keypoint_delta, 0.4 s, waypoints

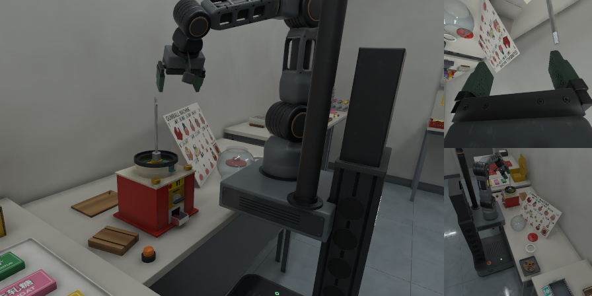R -117 66 819, -23 84 49, -90 1 -43, 94. Base. Camera 464, 2 29 96, 100 -5 0

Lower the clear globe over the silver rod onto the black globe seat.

R566540645496523470519524433 B500500500
